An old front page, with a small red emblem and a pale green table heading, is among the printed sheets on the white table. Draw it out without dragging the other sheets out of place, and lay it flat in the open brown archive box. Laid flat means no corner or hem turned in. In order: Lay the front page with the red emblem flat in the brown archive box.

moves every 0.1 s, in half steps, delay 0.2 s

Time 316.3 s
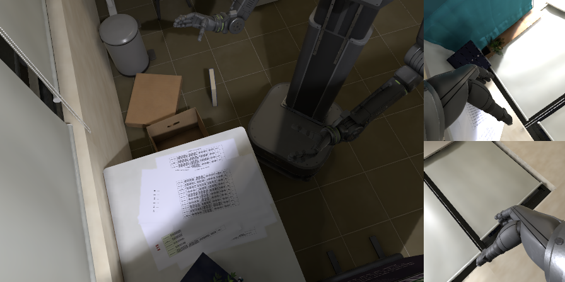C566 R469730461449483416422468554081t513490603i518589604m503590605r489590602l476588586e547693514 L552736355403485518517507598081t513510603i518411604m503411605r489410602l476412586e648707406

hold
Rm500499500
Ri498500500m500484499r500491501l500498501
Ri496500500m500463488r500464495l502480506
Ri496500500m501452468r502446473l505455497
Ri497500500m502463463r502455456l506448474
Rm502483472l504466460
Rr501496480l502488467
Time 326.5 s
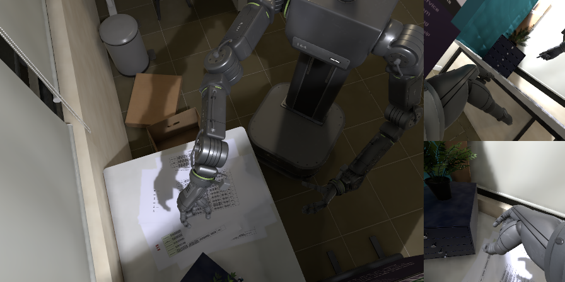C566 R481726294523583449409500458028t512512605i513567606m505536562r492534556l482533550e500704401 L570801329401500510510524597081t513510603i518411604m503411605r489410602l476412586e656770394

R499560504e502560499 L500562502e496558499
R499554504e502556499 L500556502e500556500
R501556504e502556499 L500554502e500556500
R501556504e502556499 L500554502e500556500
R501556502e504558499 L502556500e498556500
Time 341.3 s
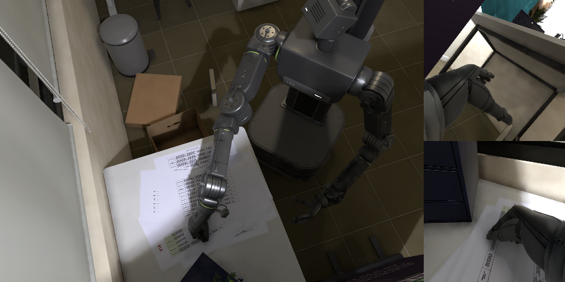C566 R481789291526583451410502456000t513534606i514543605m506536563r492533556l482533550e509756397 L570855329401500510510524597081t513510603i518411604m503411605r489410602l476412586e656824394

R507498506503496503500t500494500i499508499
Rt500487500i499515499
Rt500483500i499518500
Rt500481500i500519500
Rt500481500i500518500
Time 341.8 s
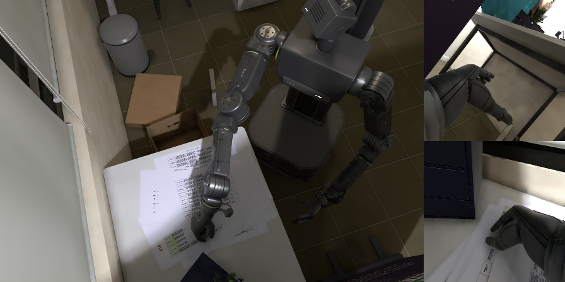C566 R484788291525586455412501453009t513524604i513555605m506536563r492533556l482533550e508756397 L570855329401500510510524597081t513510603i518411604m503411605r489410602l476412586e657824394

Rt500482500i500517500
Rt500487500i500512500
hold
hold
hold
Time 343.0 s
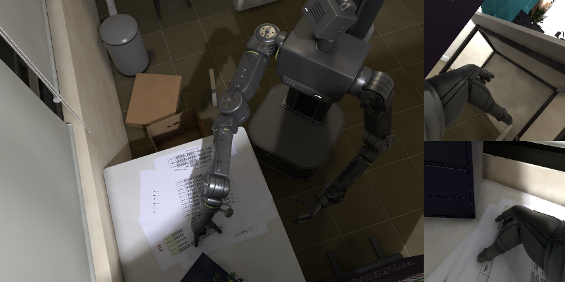C566 R484789291525586455412501453054t512494604i512584605m506536563r492533556l482533550e508757397 L570855329401500510510524597081t513510603i518411604m503411605r489410602l476412586e657824394

hold
R499504504
hold
hold
hold
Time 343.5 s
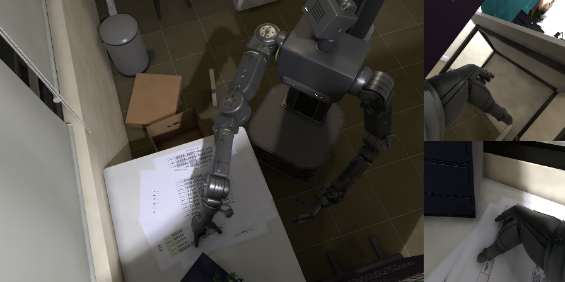C566 R484790291525586455412501453054t513494605i513585605m506536563r492533556l482533550e509757397 L570855329401500510510524597081t513510603i518411604m503411605r489410602l476412586e656824394

hold
R501504504500500500500
R501506504
hold
R501508504500500500500
Rt499501500
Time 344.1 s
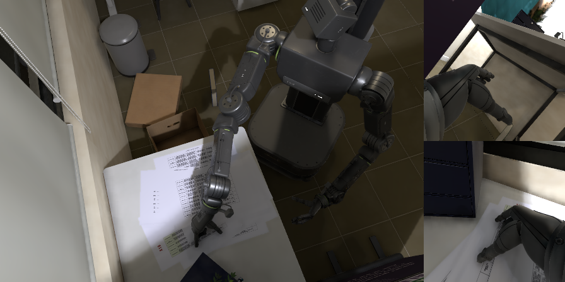C566 R484790291525585454412500453054t513494604i513585605m506536563r492533556l482533550e508757397 L570855329401500510510524597081t513510603i518411604m503411605r489410602l476412586e656824394

Ri499499499
hold
R500506502
Ri498498500
Rt497502500i498498501
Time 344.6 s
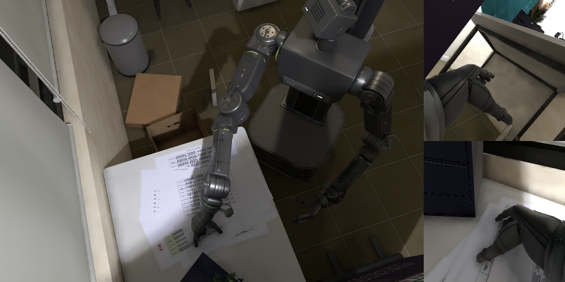C566 R484790292525585454412500453055t514493604i513585604m506536563r492533556l482533550e508758397 L570855329401500510510524597081t513510603i518411604m503411605r489410602l476412586e656824394

hold
Rt497502500
Ri499497501
R499508504t497502501
hold
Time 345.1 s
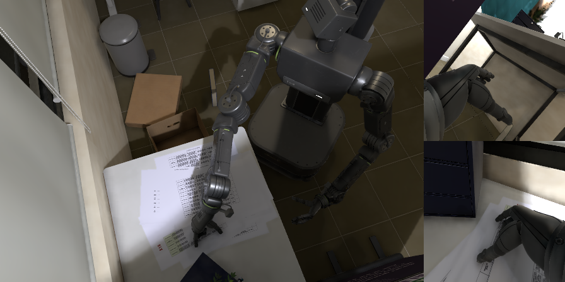C566 R484790291525585454412500453055t513493604i512585605m506536563r492533556l482533550e508757397 L570855329401500510510524597081t513510603i518411604m503411605r489410602l476412586e656824394

Rt498504501
R501510502t499505501i500496501m500500499
Rt499511502i500489502m500500498r500501498l500500499
R501508502t499518502i500482502m500500497r500500497l500500498
Rt499521502i500479502m500500497
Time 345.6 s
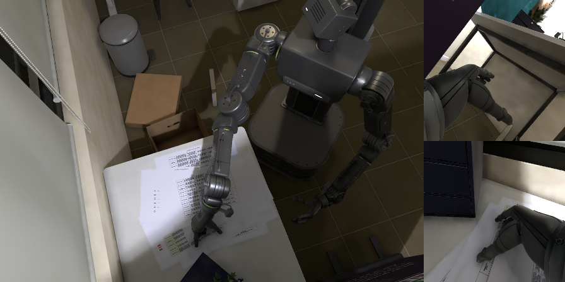C566 R484790291525585454412500453054t514494605i513584605m506536562r492533556l482533550e508758397 L570855329401500510510524597081t513510603i518411604m503411605r489410602l476412586e656824394

Rm500500497r500500498l501500498
R500510502502500499500t498514500i499485501m500500497r500500498l501500498
Ri500487500r500500498
R501510502m500500497r500500498l500500498
R501510502r500500498l500500498
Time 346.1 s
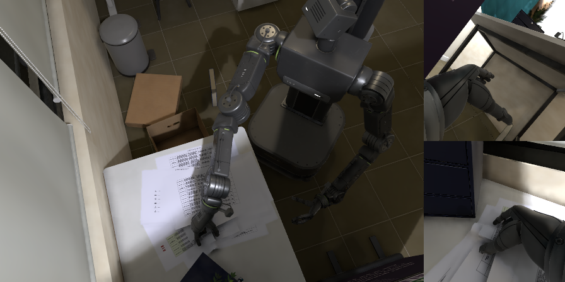C566 R484790291525585454412500453035t515508606i514573607m506536558r492534552l483533547e508757397 L570855329401500510510524597081t513510603i518411604m503411605r489410602l476412586e656824394

R501508502t498509499m500500497r500500498
Rr500501498l500501498
Rt498509499i499490499m500501498
Rt498509499i499489499
Ri499489498r500501499l500501499
Rt498510498i500488498m500501499
Rt498512497i500487497
Rt498515496i500484496r499501499
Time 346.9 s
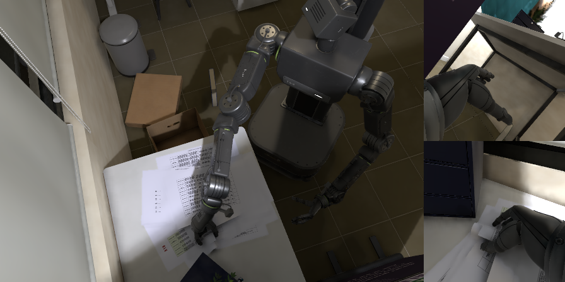C566 R484789291525586455412500453028t515512606i514569607m506537553r492534548l482534544e509757397 L570855329401500510510524597081t513510603i518411604m503411605r489410602l476412586e656824394

Rt498510498i500488498
hold
Rt498504499i500492499
Rt498503500i500494500m500499501r500500501l500500501
Rt497502500i499495500m500499503r500500502l500500502
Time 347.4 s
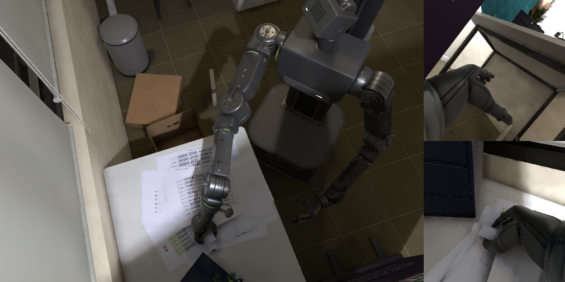C566 R484790291525586455412500453020t516518604i513564605m506538553r491536547l482535543e509757397 L570855329401500510510524597081t513510603i518411604m503411605r489410602l476412586e656824394

Rt497501500i499496500m500499504r500499503l500499503
Rm500500504r500499503
Rt498501500m500500503r500499503l501499502
Ri500497500m500500503r500500503l501499502
R500500502500500500500t498501500r500500502
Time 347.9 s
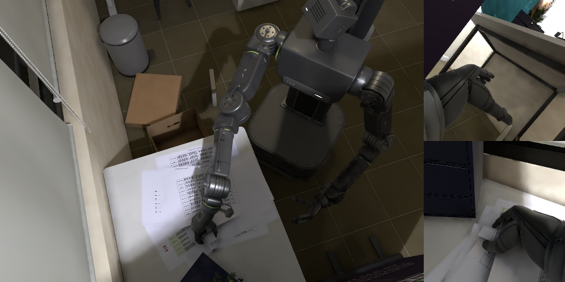C566 R484789291525586455412500453022t515516604i513564606m506537557r491535550l482534546e509757397 L570855329401500510510524597081t513510603i518411604m503411605r489410602l476412586e656824394

Rt498498500i500501500m500500502r500500502
Rt498492500i500507500m500500503r500499502l500500501
R501492504t498489500i500511500r500499503l500500502
R503482505t499490500i500510500m500500502r500500502
R508468508t499492499i500508499r500500502
R516462512t500497500i500502500l500500501e474486513 Le499500498
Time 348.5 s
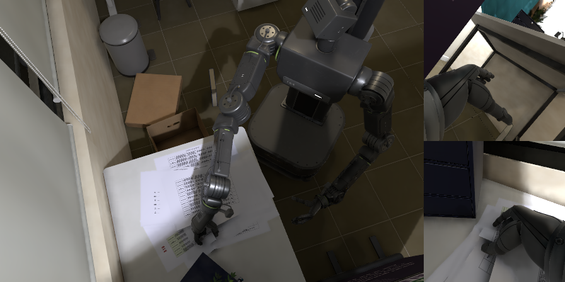C566 R484789291525586455412500453032t514509605i513570606m506537561r492534554l482533548e509757397 L570855329401500510510524597081t513510603i518411604m503411605r489410602l476412586e656824394

R516468512
Rt500501500i500499500
hold
R501496504500500498500
R499498504
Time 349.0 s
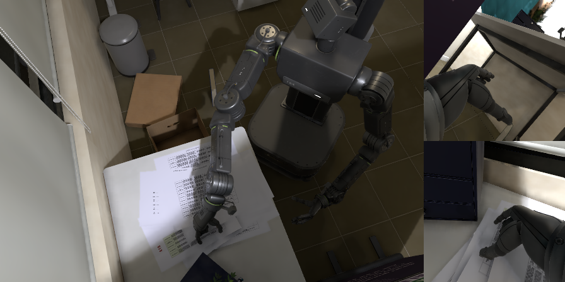C566 R486784292524586455412500453042t513502605i513576606m506537562r492534556l482533550e504755399 L570855329401500510510524597081t513510603i518411604m503411605r489410602l476412586e657824394

hold
hold
R502504500505500503500t500505500i500495500
R504506501509500506500t500511500i500489500
R504506501509500506500t500508500i500492500
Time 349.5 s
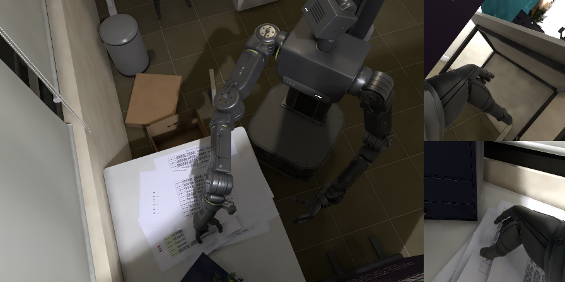C566 R486784293525586455412501453041t513503604i513576605m506537562r492534556l482533550e504755399 L570855329401500510510524597081t513510603i518411604m503411605r489410602l476412586e657824394

Rt500505500r500500499
Rt500499500i500499500
Rt500502500i500496500
R501498504t500503500
Rt500506499i500493499
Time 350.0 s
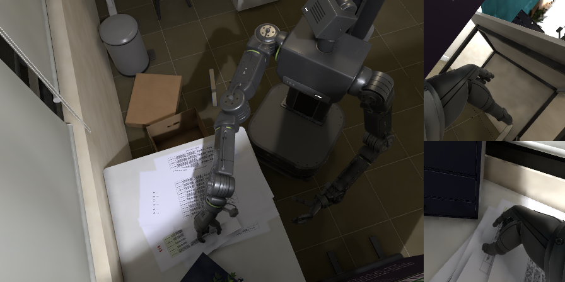C566 R486785292523588459412501453028t513512604i513567605m506537562r492534555l482533550e509753397 L570855329401500510510524597081t513510603i518411604m503411605r489410602l476412586e657824394

Rt500501500i500499500r500500501
Rt500501500
R499502504
R499506504
R501510504
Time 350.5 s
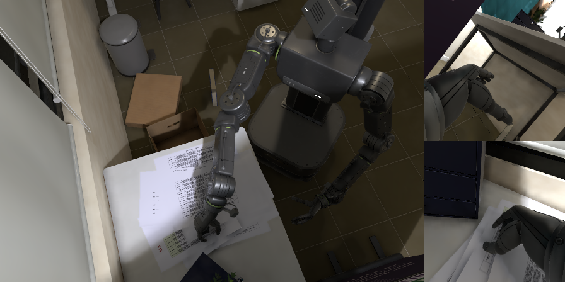C566 R486785292523588459412501453023t513515604i513563605m506537562r492534556l482533550e509753397 L570855329401500510510524597081t513510603i518411604m503411605r489410602l476412586e657824394

R501512504
R501514504
R499514504
R500514502e502500500
R501514502
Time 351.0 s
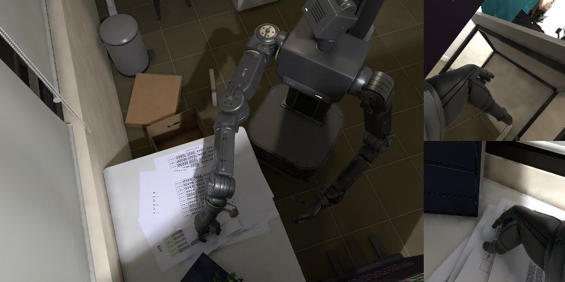C566 R486787292523588459412501453022t513515604i513563605m506537562r492534556l482533550e508755397 L570855329401500510510524597081t513510603i518411604m503411605r489410602l476412586e657824394

R501512504
R501514504
R499516504
R500498502i499501500
R500498502t499500500
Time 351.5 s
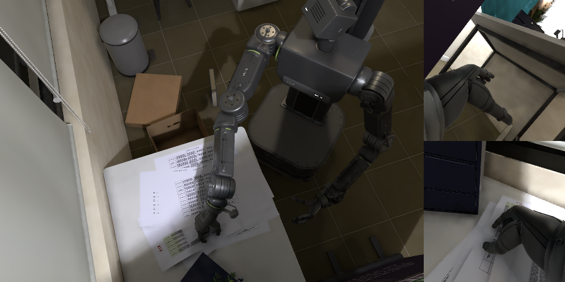C566 R486790292522588458412500453023t513515604i513563605m506537562r492534556l482533550e508755397 L570855329401500510510524597081t513510603i518411604m503411605r489410602l476412586e657824394

hold
Ri499501500
hold
Rt499500501
hold
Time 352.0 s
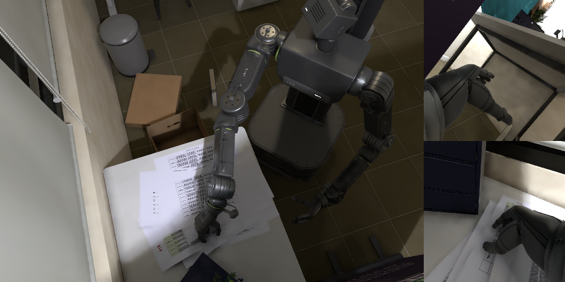C566 R486789292522588459412500453023t513515604i513563605m506537562r492534556l482533550e508755397 L570855329401500510510524597081t513510603i518411604m503411605r489410602l476412586e657824394

hold
Rt499500500
R501502504
R501504504
hold
Rt499501499
R500506502t499504499i500497500r500500499
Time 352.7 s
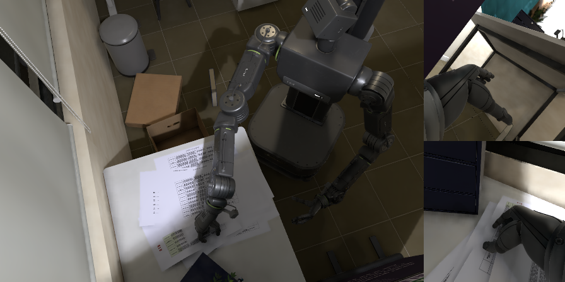C566 R486789292523588459412501453022t513515605i512564605m506537562r492534556l482533550e508755397 L570855329401500510510524597081t513510603i518411604m503411605r489410602l476412586e657824394

Rt500509499i501492499m500500499r500500498l501500499
Rt500513498i501487498m500500497r500500497l501500498
Rt500513497i501487497
Rt500515496i501484496m500500497r500500497l501500498
Rt500510498i501490498m500500497l501500498
R501502502t500511497i501491498r500500498
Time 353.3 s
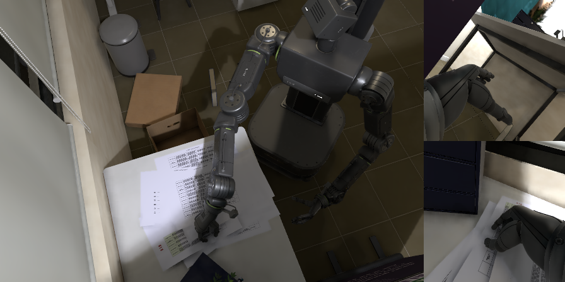C566 R486790292522588459412500453011t514524604i513557604m506537560r492534553l482533548e508755397 L570855329401500510510524597081t513510603i518411604m503411605r489410602l476412586e656824394

R501504502t499507499m500500497r500500498l500500498
R501506502t499504499i501496499r500500498l500500498
Rt498501501i500499501m500500498r500500498
Rt498499501i500501501m500501498r500501498l500501499
Rt498498501i499502501m500501500r500501500
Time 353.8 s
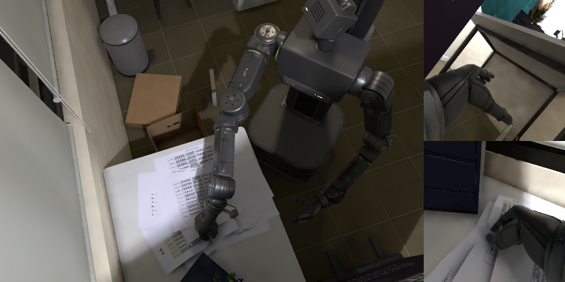C566 R486790292522588459412500453000t515532602i514549603m506537555r492533550l482533545e508755397 L570855329401500510510524597081t513510603i518411604m503411605r489410602l476412586e657824394

Rt498497501m500500501l500501500
R501508502t498495502i499505502m500499504r500500505l500499504
Ri499502502m499499508r500500506l500499506
Rt498503500i500499500m499500506r500500504l500499504
R500508502t499511497i501491497m500500501r500501499l500501500
Rt500516494i502487495m500500497r500500497l501500498
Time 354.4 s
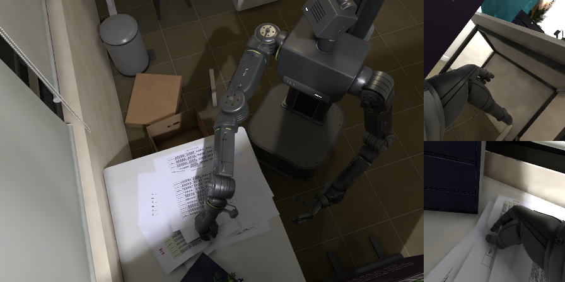C566 R486790293522588458412500453000t515530604i514549604m506536558r492534553l482533548e508755397 L570855329401500510510524597081t513510603i518411604m503411605r489410602l476412586e656824394

R500506502l501500498
Rm500500497r500500498l501500498
Ri502489496m500500497r500500498l500500498
Rt499512495r500500498
Rm500500497r500500498l500500498
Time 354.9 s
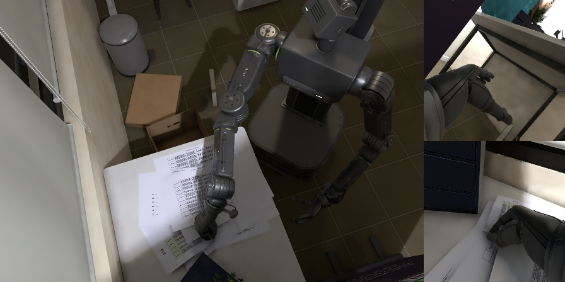C566 R486790292522588459412500453000t515534603i514546603m505537557r492534551l483533546e508755397 L570855329401500510510524597081t513510603i518411604m503411605r489410602l476412586e656824394

Rt499513495r500500498
Rl500501498
Rm500501498r499501498
R500500502i501488495
R501492502t499510497i501491497l500501499
R503480503500502502500t499508498i501493498r500501499
R505462505497504503500t499506498i501495498
R504442507496504507500t499504499i501496499r500501500
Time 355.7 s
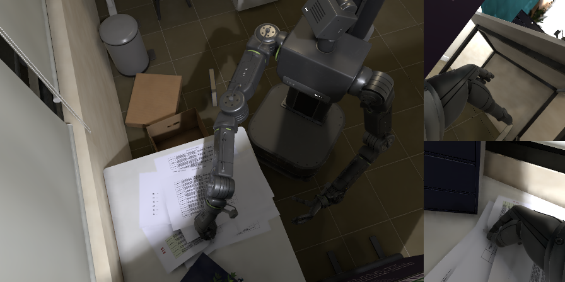C566 R486790292523588459412501453000t515535603i514546604m505538553r491535547l482535543e508755397 L570855329401500510510524597081t513510603i518411604m503411605r489410602l476412586e657824394

R503426507496504509500t498501500i500499500m500500501r500500501l500500501
R503414507494506509500m500500503r500500502l500499502
R504406507494506509500m500499503r500499503
R504402509494506509500m500499503l501499502
R504402509495506511500i500498499
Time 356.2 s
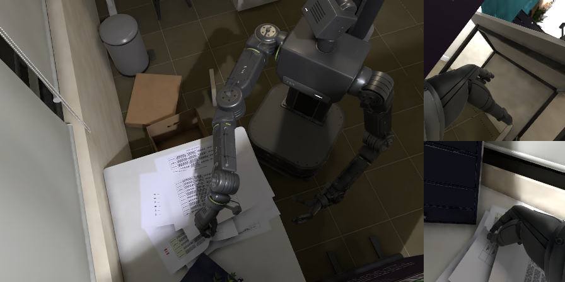C566 R487777293517588456410495456000t514535604i514547605m505537554r492535548l482534544e506751398 L570855329401500510510524597081t513510603i518411604m503411605r489410602l476412586e657824394

R504402511495506511500t500502499
R504402511493506511500m500500501
R505402514493506511500
R505404515493506511500
R507402516494504509500e515450508
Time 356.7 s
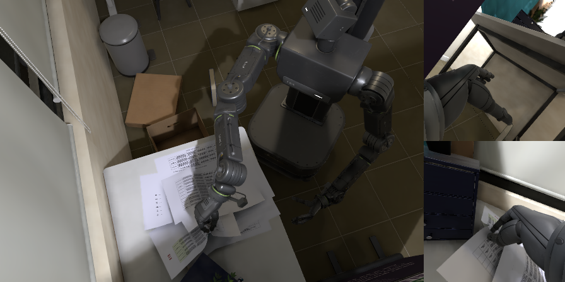C566 R487757294508587452409487460000t513535604i514547604m505536557r492535550l482534546e506742399 L570855329401500510510524597081t513510603i518411604m503411605r489410602l476412586e657824394

R506402518494504509500e515450508
R506404520494504509500e514450509
R505404522491504510500
R507404522491504510500
R507404522491504510500
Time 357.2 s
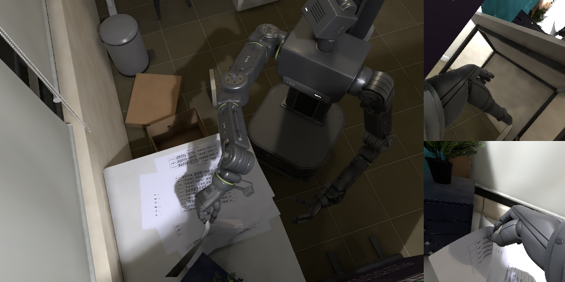C566 R488738297501585448409479464000t513535603i514547604m505536557r492535550l482534546e508732400 L570855329401500510510524597081t513510603i518411604m503411605r489410602l476412586e657824394

R508404520493504511500e533452508
R506422518494504509500e532458505
Re522474503
hold
R499492504
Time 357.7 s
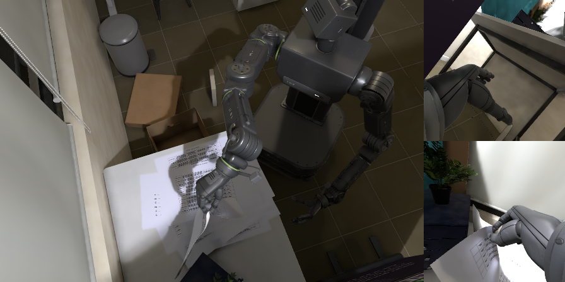C566 R489720300494583444410471467000t513535603i514547604m505536557r492535550l482534546e512723402 L570855329401500510510524597081t513510603i518411604m503411605r489410602l476412586e656824394

hold
hold
hold
hold
hold
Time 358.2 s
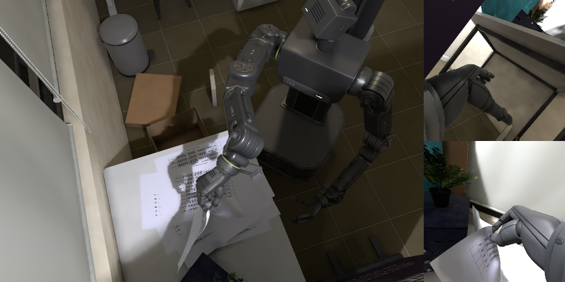C566 R489718300493582443410470468000t513535603i514547604m505536557r492535550l482534546e514721403 L570855329401500510510524597081t513510603i518411604m503411605r489410602l476412586e657824394

hold
hold
hold
hold
hold
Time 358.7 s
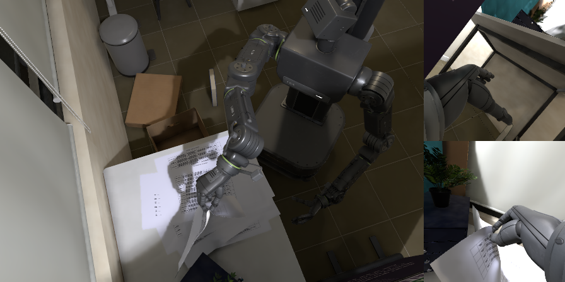C566 R489718300493582443410470468000t513535603i514547604m505536557r492535550l482534546e514721403 L570855329401500510510524597081t513510603i518411604m503411605r489410602l476412586e657824394

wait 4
R470492530501488502500
R443484561505474503500
R414478589507464506500
R402474602506456508500
R399472608508454508500
R400474612508454508500i500497500e403514600
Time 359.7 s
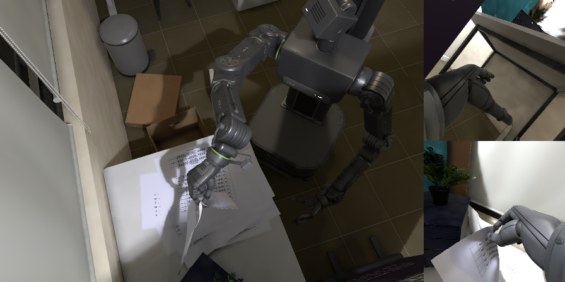C566 R482717307497583445414470458000t513535603i514547604m505536557r492535550l482534546e500721410 L570855329401500510510524597081t513510603i518411604m503411605r489410602l476412586e657824394

R408480620506458508500t500503499
R421488627506462508500i501496499
R436500635505468505500m500500499
R447508638505472505500t500504499l500500499
R458516642505478505500r500501499
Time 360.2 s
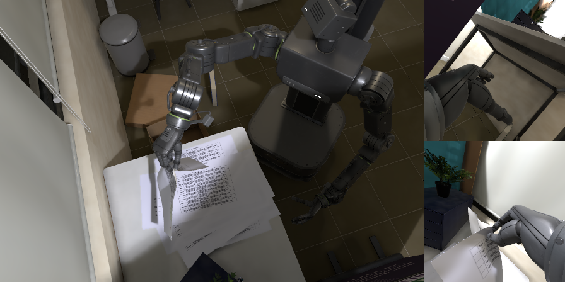C566 R463713329508586450433468434000t513535604i514547605m505537557r492535550l482534546e479725430 L570855329401501510510524597081t513510603i518411604m503411605r489410602l476412586e657824394

R466522644505480503500
R474526646505484503500e461540622
R478528645505486503500e471542623
R482530646505486503500e481538623
R487530645503488503500e491540625
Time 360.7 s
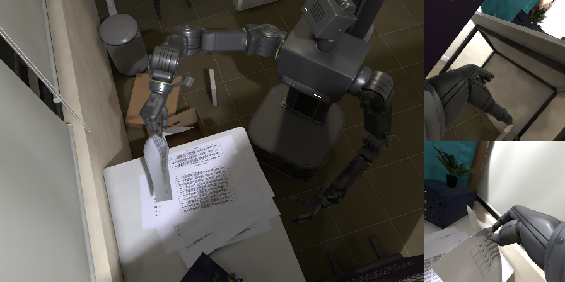C566 R455716358513588454445467423000t513535604i514547605m505537556r492535549l482534545e467733454 L570855329401501510510524597081t513510603i518411604m503411605r489410602l476412586e657824394

R487532645504488501500
R487532645504488501500
R487532645505488503500
R487534645505488503500
R489532645503488503500
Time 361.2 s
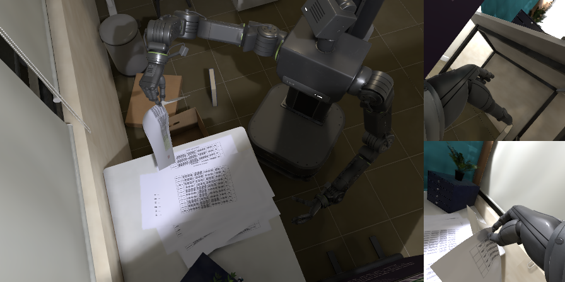C566 R451722387514589456453467418000t513535604i514547605m505537556r492535549l482534545e465742480 L570855329401501510510524597081t513510603i518411604m503411605r489410602l476412586e656824394

R489532645504488501500
R489532645503488503500
R487532643503488503500
R489530633503490503500
R491524617504490501500
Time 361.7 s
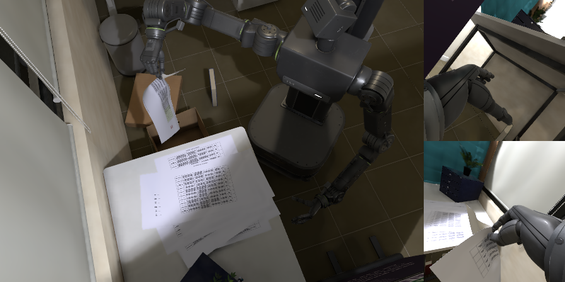C566 R448729413515590459459468414000t513535604i514547605m505537556r492535549l482534545e472749503 L570855329401501510510524597081t513510603i518411604m503411605r489410602l476412586e656824394

R495516581
R498508545
Rt500502499
Ri500497499r500499501l500500501
Rm500500501
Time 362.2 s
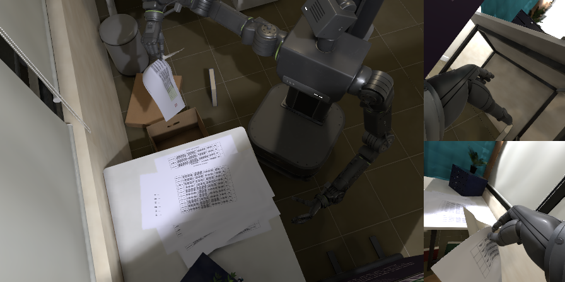C566 R446734437516591462466469411000t513535604i514547605m505537556r492535549l482534545e481752516 L570855329401501510510524597081t513510603i518411604m503411605r489410602l476412586e656824394

hold
Rt500502500
hold
R503498497
hold
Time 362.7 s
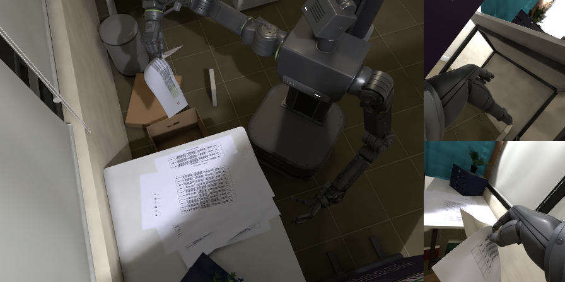C566 R446734437517591462466469411000t513535603i514547605m505537557r492534550l482534546e481752516 L570855329401501510510524597081t513510603i518411604m503411605r489410602l476412586e656824394

hold
hold
hold
hold
R502504499e500506500 L502506500e500506500
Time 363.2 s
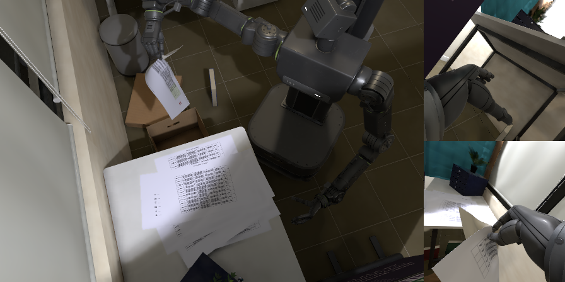C566 R446734437517591462466469411000t513535604i514547605m505537557r492534550l482534546e481752516 L570855329401501510510524597081t513510603i518411604m503411605r489410602l476412586e656824394

R502514500e500516500 L502516500e500516500
R504526501e500528500 L500528500e500530500
R504538501e500542500 L500538500e500542500
R502550500e501550502 L500550500e500550500
R502560500e503556505 L502562500e496556499
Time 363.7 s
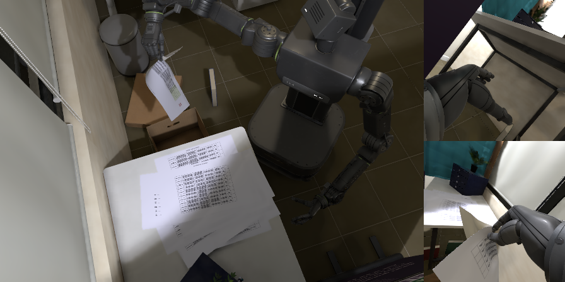C566 R446736437517591462466469411000t513535604i514547605m505537557r492534550l482534546e481754516 L570857329401501510510524597081t513510603i518411604m503411605r489410602l476412586e656826394

R502564500e505558505 L502566500e494558499
R502560500e503558505 L502562500e496558499
R502560500e503558503 L502560500e496558499
R502554500e500556500 L500556500e500556500
R504554501e500556500 L500554500e500556500
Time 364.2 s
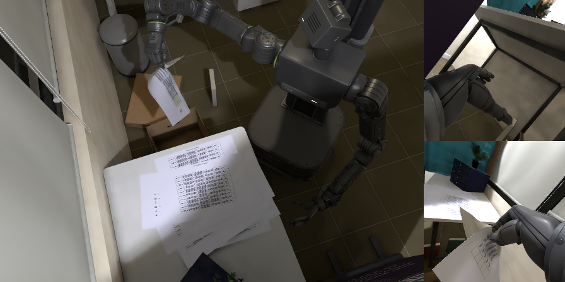C566 R446748437517591462466469411000t513535604i514547605m505537557r492534550l482534546e481765517 L570869329401501510510524597081t513510603i518411604m503411605r489410602l476412586e655837394

R504554501e500556500 L500554500e500556500
R502552500e500556500 L502554500e502556500
R502554500e500556500 L502556500e500556500
R502552500e498556500 L502554500e502556500
R502554500e500558500 L500554500e500556500
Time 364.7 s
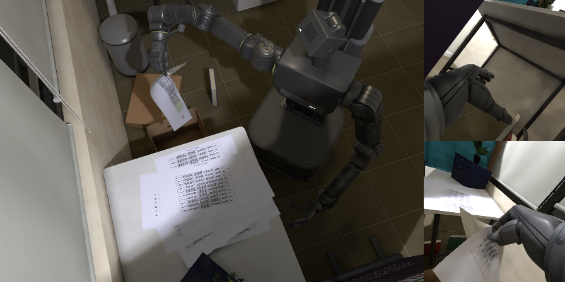C566 R446760437517591462466469411000t513535604i514547605m505537557r492534550l482534546e481776517 L570880329401501510510524597081t513510603i518411604m503411605r489410602l476412586e655848394

R502554500e500558500 L500556500e500556500
R502556500e500558500 L502558500e498556500
R502552500e500556500 L502554500e500554500
R502552500e500554500 L500552500e500554500
R502550500e500554500 L500550500e502554500
